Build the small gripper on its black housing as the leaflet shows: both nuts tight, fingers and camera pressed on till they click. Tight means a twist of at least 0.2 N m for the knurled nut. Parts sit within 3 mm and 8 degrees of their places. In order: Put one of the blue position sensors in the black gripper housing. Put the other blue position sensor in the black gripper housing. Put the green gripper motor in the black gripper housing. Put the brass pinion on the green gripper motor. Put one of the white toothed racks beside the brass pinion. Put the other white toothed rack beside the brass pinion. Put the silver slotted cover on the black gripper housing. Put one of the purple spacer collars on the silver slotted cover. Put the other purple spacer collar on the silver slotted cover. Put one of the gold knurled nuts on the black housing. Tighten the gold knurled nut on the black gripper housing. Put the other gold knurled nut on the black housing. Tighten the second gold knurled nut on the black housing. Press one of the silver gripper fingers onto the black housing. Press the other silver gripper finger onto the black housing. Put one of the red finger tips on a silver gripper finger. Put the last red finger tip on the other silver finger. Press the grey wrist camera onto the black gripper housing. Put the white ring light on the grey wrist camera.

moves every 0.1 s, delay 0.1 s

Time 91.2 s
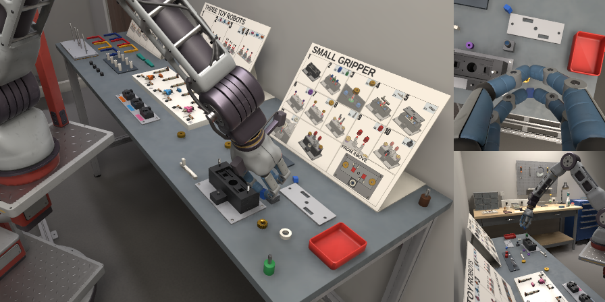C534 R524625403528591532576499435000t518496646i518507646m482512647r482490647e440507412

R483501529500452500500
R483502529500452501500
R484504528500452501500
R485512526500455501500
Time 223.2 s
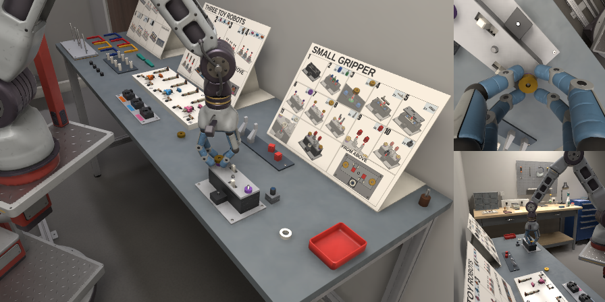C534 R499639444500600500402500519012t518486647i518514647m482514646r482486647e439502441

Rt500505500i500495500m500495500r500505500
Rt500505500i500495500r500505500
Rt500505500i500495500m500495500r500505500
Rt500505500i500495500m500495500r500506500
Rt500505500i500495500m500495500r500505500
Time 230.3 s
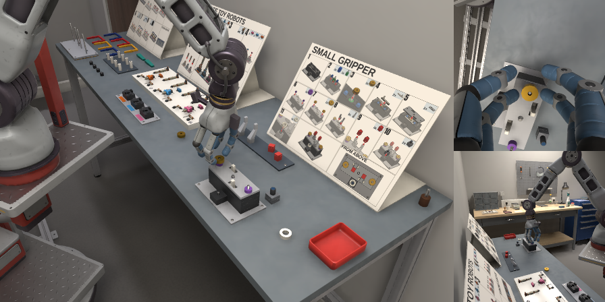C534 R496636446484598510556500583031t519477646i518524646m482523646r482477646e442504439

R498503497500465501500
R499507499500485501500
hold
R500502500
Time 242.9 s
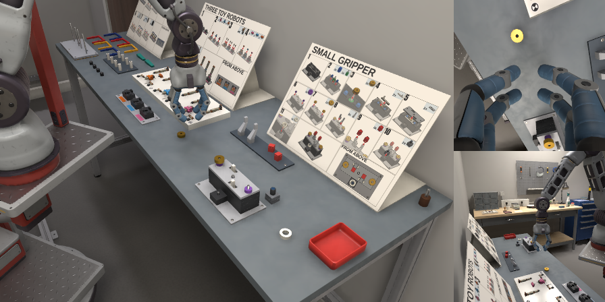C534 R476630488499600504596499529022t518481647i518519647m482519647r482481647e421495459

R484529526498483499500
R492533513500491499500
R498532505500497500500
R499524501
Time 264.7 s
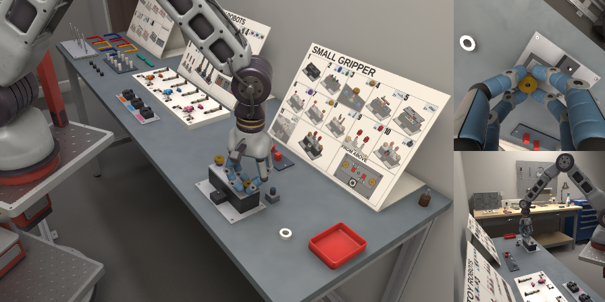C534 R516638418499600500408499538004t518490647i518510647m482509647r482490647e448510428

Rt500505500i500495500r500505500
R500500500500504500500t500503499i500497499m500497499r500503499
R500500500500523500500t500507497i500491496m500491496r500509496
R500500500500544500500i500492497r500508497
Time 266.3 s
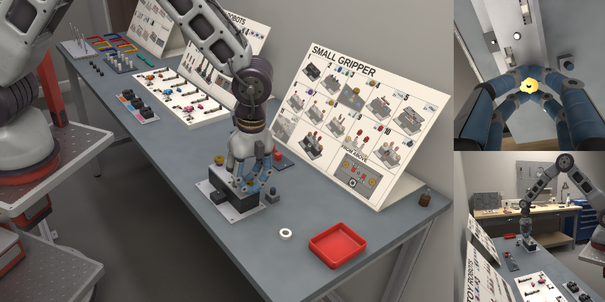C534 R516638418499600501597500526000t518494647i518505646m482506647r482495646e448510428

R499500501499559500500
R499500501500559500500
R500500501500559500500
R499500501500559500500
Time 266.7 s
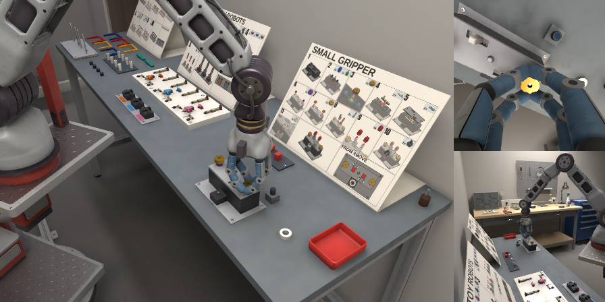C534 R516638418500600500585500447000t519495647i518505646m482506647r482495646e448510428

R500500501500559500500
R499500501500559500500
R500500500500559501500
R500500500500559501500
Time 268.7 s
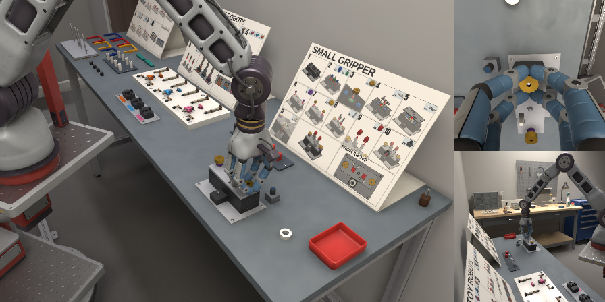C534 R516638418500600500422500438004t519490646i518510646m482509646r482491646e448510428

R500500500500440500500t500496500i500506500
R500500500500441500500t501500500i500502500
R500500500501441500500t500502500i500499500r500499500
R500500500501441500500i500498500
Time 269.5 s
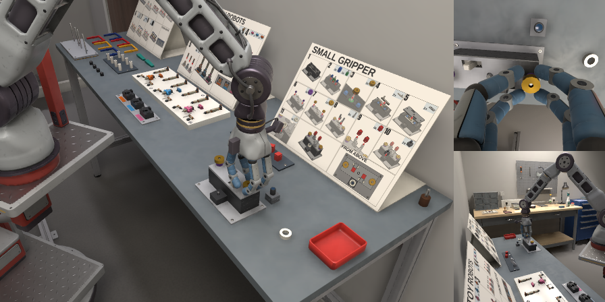C534 R516638418500600501570501429012t518486647i518514647m482514647r482486646e448510428

R500501500500441500500
R500500500500441500500
R500500500500441500500
R500500500500441500500
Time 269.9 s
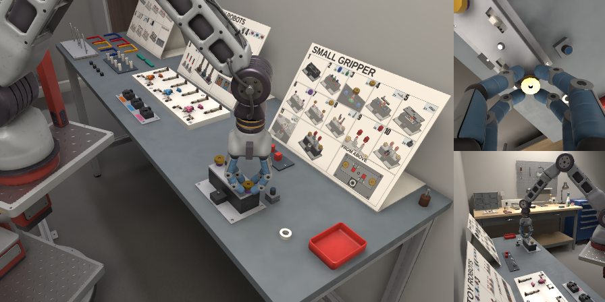C534 R516638418500600500600500504012t518486647i518514647m482514647r482486646e448510428

R500500500501441500500
R500500500501441500500
R500500500501441500500
R500500500500441500500
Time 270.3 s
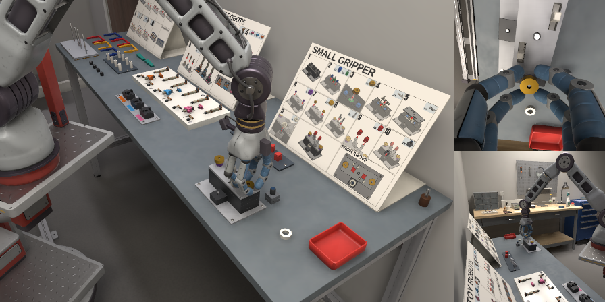C534 R516639418499600500565500576012t518486647i518514647m482514647r482486646e448510428

R500500500500441500500
R500500500500441500500
R500500500500441500500
R500500500501441500500
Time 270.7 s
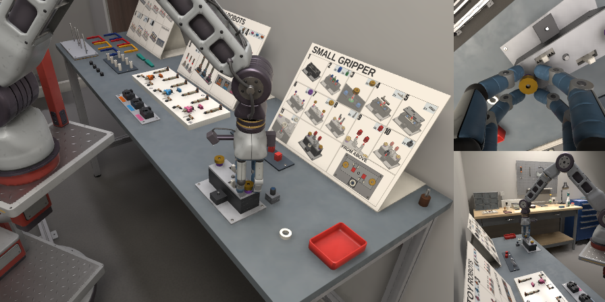C534 R516639418499600500488500599012t518486647i518514647m482514647r482486646e448510428

R500500500501441500500
R500500500501441500500
R500500500500444499500
R500500500500464499500
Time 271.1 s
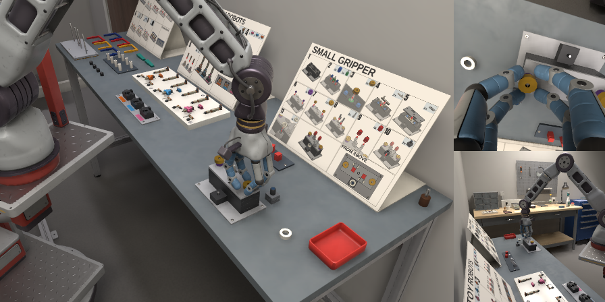C534 R516638418499600500418499558012t518486647i518514647m482514647r482486646e448510428

R500500500500485500500
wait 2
Rt500502500i500498500m500498500r500501500
Rt500505500i500495500m500495500r500505500
hold
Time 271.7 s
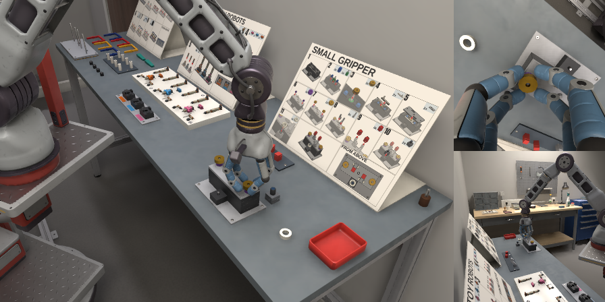C534 R516639418499600500408499538011t518487647i518514647m482514647r482486646e448510428

Rt500505500i500495500m500495500r500505500
Rt500505500i500495500m500495500r500505500
Rt500505500i500495500m500495500r500505500
R500500500500504500500t500502499i500498499m500498499r500502499
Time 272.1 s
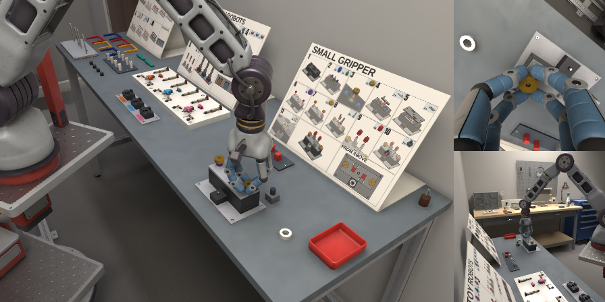C534 R516639418499600500408499538000t518492647i518508647m482508647r482492647e448510428

R500500500500523500500t500507497i500492497m500492497r500508497
R500500500500544500500
R500500501499556500500m500492497
R500500501499559500500t500507497i500492496m500491496r500509496
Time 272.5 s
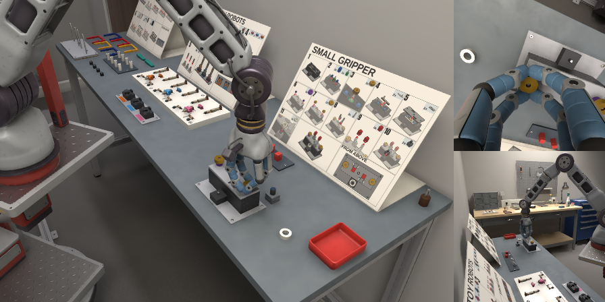C534 R516639418500600500423499564000t519493647i518506646m482506647r482494647e448510428

R500500501500559500500t500508497i500490496m500490496r500510496
R500500500500559500500t500509496i500489495m500489495r500511495
R500500500500559501500t500510495i500488494m500487494r500512494
R499500500500559501500t500511495i500487493m500486493r500513493
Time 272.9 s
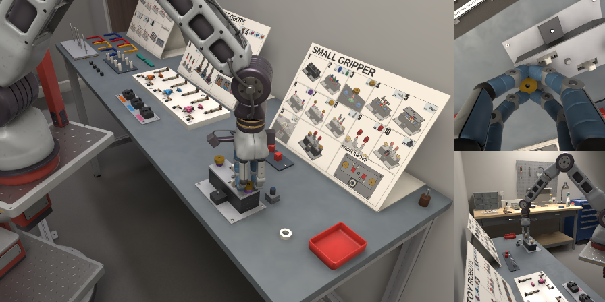C534 R516638418500600500495500600000t519494647i518505646m482506647r482494646e448510428

R499500500500559500500
R499500500499560500500i500487494r500513494
R499500500499560500500
R498500500500559500500
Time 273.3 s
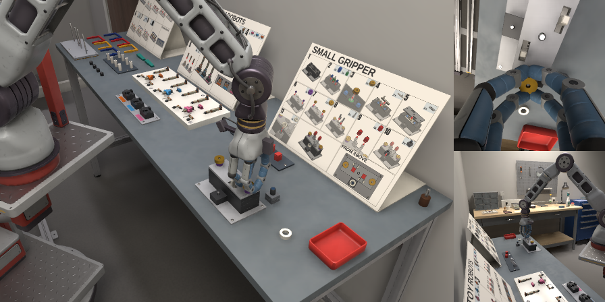C534 R516639418500600500571500571000t519495647i518505646m482506647r482495646e449510428

R498500500500559500500
R498500500500559501500
R499500501500559501500
R499500501500559500500
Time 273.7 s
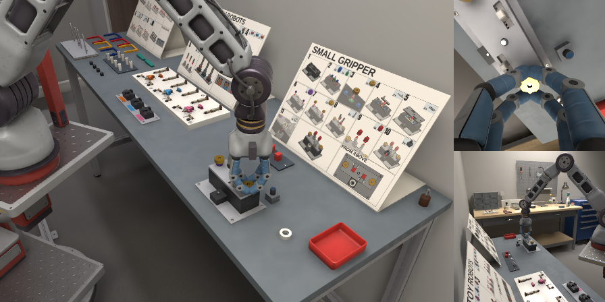C534 R516639418500600500600500496000t519495647i518506646m482506647r482495646e448510428

R500500501499559500500
R500500501499559500500
R500500501500559500500
R499500501500559500500
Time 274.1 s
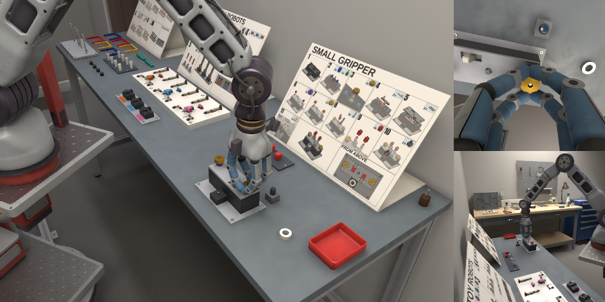C534 R516639418499600500564500423000t519495647i518506646m482506647r482495646e449510428

R500500500500560500500
R500500500499559500500
R500500500499559500500
R499500500500559500500
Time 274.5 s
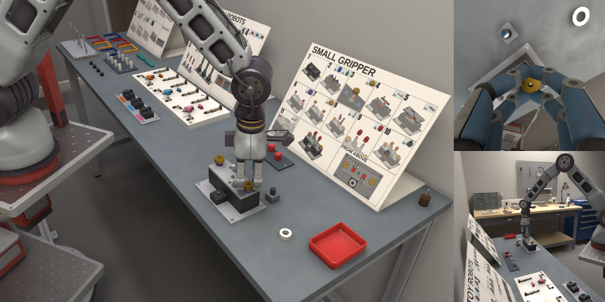C534 R516639418500600500487500401000t519495647i518506646m482506647r482495646e448510428

R499500500500559500500
R499500500500559501500
R499500501500559501500
R499500500499556500500
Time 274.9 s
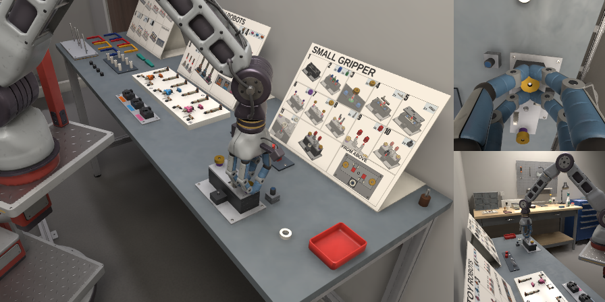C534 R516639418500600500418500443000t519494647i518505646m482506647r482495646e449510428

R499500501499537500500
R499500501
hold
hold
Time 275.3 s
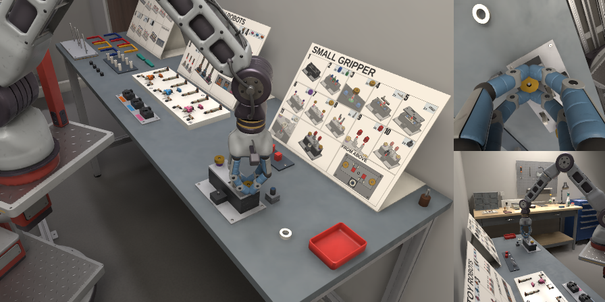C534 R516639418500600500400500493000t519494647i518505646m482506647r482495646e448510428

R499500501500477500500t499508495i500489494m500488494r500511494
R499500501501454500500t499502497i500496497m500496497r500503497
R500500501501441500500t499494500i500505500m500505500r500494500
R500499501501440500500t500490501i500510501m500508500r500492500
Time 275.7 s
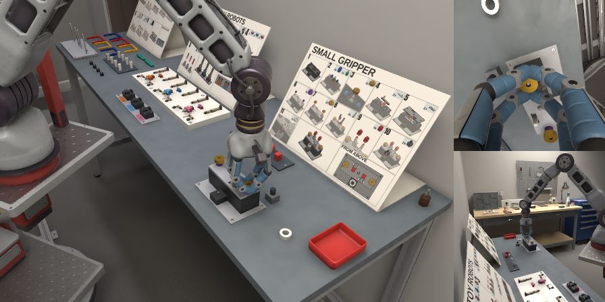C534 R516639418500600500407500464000t519496645i518504645m482506646r482494646e448510428

R500499501500439500500t500489502i500510502r500493501
R500500501500439500500t500492501i500508501
R500500501500440500500t500498500
R500500500501441500500t500501500i500500499
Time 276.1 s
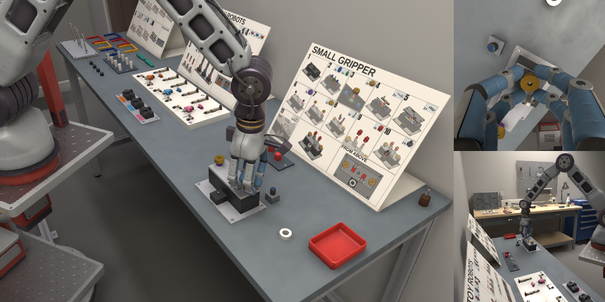C534 R516639418499600500465500407014t519485647i518515647m482513646r482487646e448510428

R500500500501441500500i500498500
R500500499501441500500i500498500
R500500500501441500500t500501500
R500500500501441500500
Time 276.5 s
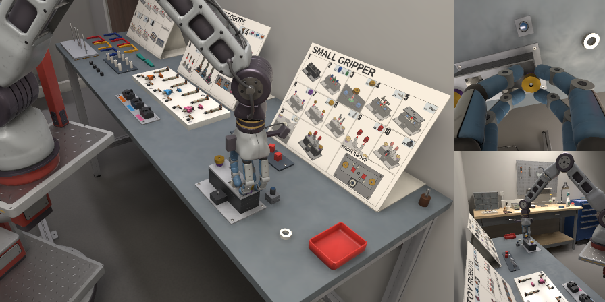C534 R516639418499600500545500411013t519485647i518515647m482514646r482486647e448510428

R500500500500441500500
R500500500500441499500
R501500500501441500500
R500500500501441500500
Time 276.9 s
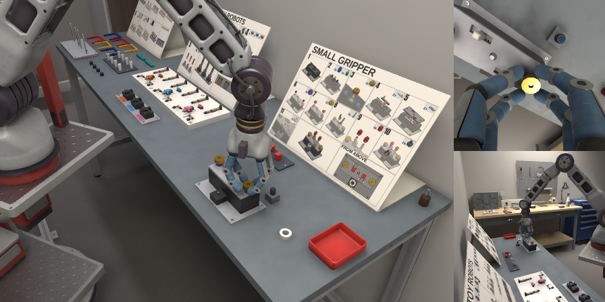C534 R516639418500600500596500473012t519486647i518514647m482514646r482486647e448510428

R500500500500441500500
R500499500500441500500
R501500500501441500500
R500500500501441500500
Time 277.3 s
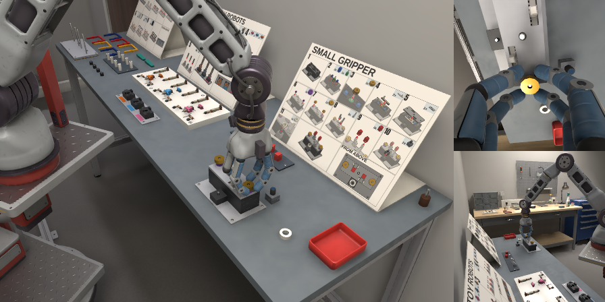C534 R516639418499600500585501553012t519486647i518514647m482514646r482486647e448510428

R500500500500441500500
R500500500500441500500
R500500500500441500500
R500500500501441500500
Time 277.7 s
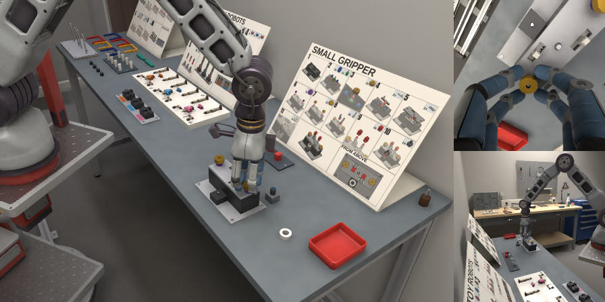C534 R516639418499600500518500598012t519486647i518514647m482514646r482486647e449510428

R500500500501441500500
R500500500501441500500
R500500500500441499500
R500500500500445499500
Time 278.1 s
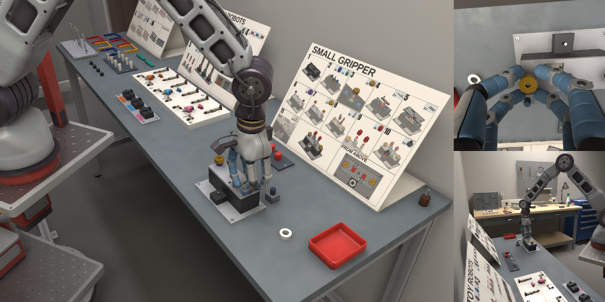C534 R516639418499600500440499580012t519486647i518514647m482514646r482486647e449510428

R500500500500464500500
R500500500500485500500
hold
hold
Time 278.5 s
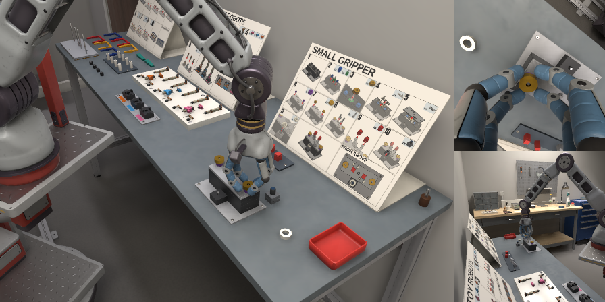C534 R516639418499600500408500538012t519486647i518514647m482514646r482486647e449510428

Rt500502500i500498500m500499500r500502500
Rt500505500i500495500m500496500r500505500
Ri500495500
Rt500505500i500495500m500496500r500505500
Rt500505500i500495500m500496500r500505500
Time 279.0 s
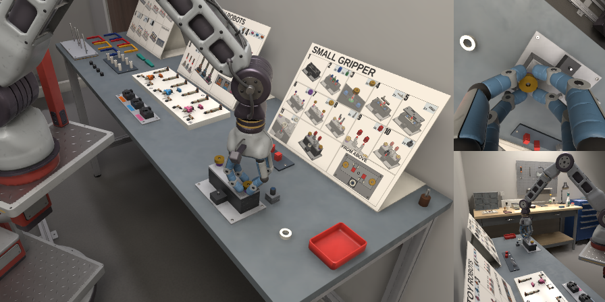C534 R516639418500600500408500538005t519490647i518511647m482511646r482490647e448510428

Rt500505500i500495500m500496500r500505500
R500500500500503500500m500496501
R500500500500522500500t500505498i500493497m500494498r500506497
R500500500500542500500t500513493i500483491m500484492r500517491
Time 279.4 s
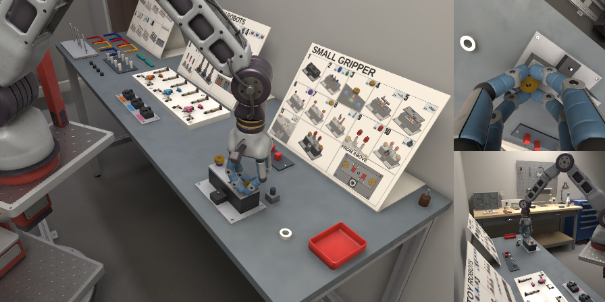C534 R516639418500600500408500540000t519493648i518507648m482508647r482494647e448510428

R500500501500553500500t500514493i500481491m500483491r500518491
R500500501500555500500t499517491i500477488m500479488r500522488
R500500500500556500500t499519490i500474485m500475485r500525485
R500500500500556501500t499521488i500471482m500472483r500528483
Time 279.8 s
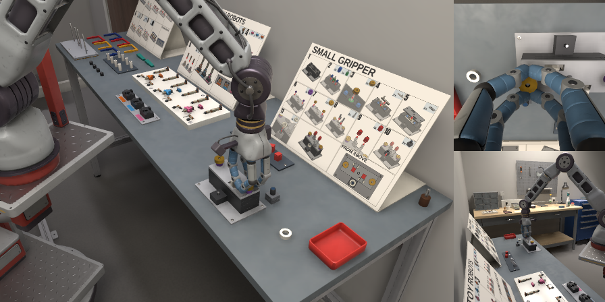C534 R516639418500600500452500588000t519495647i518505647m482506646r482496646e448510428

R500500500500556501500t500524486i500468479m500469480r500531480
R499500500499556500500t500526484i500465476m500466477r500534477
R499500500499556500500t500527483i500464474m500465475r500535475
R498500500500556500500
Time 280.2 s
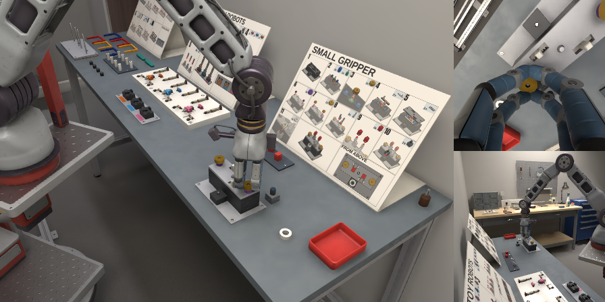C534 R516639418500600500528500596000t519496646i518505646m482506646r482496646e449510428

R498500500500556501500
R498500500500556501500
R498500501500556500500
R498500501500556500500
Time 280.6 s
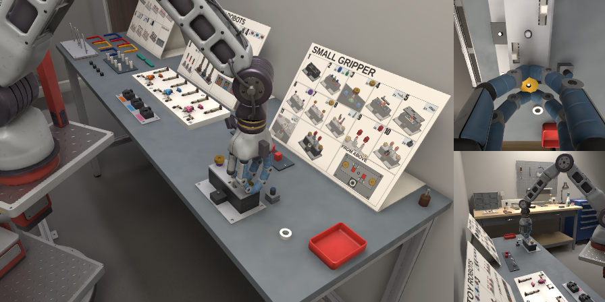C534 R516639418499600500588501548000t519496646i518505646m482506646r482497646e449510428

R498500501500556500500
R499500501500556501500
R499500501500556500500
R499500501500556500500
